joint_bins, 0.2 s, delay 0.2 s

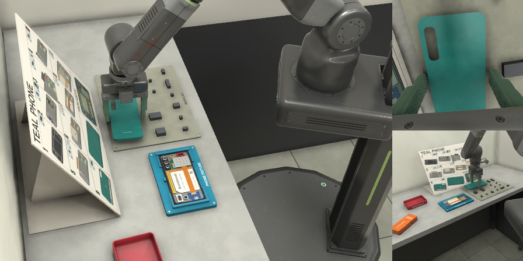R joints -26 56 85 0 38 -84, 554 171 25, 0 1 -100, -94 -33 0, 81. Torso joints 507. Camera 285 1229 1060, 6 -71 -71, -99 -14 6

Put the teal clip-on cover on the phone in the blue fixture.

128 128 128 128 129 128 166 128
